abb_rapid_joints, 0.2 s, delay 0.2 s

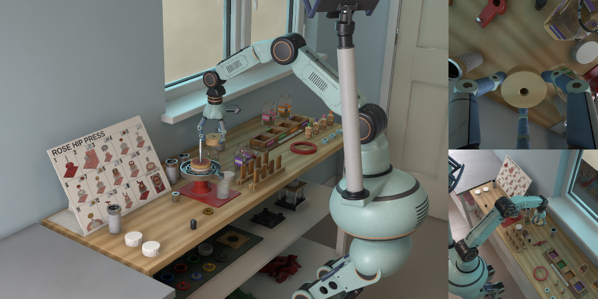R joints -3 40 74 -1 57 -95, 585 33 111, 0 0 -100, -16 99 0, 67, tips 0 -41 146, 37 21 147, -36 21 146. Torso joints 240. Base. Camera -809 1884 1041, 54 -74 -39, -81 -59 1
MoveAbsJ [-3.2,39.7,74.0,-0.8,56.8,-95.4], vmax, fine, tool0;
g_MoveTo 67.3;
Set_thumb [0.0,-40.6,146.1];
Set_index [36.7,21.1,146.5];
Set_middle [-36.3,21.2,146.4];
Set_torso [240.0];
Set_base [0.0,0.0,0.0];

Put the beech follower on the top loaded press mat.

MoveAbsJ [-10.8,30.9,77.7,-1.9,62.3,-91.6], vmax, fine, tool0;
g_MoveTo 52.5;
Set_thumb [0.0,-27.4,142.8];
Set_index [19.8,11.5,142.0];
Set_middle [-19.5,11.5,141.9];
Set_base [0.0,0.1,0.0];
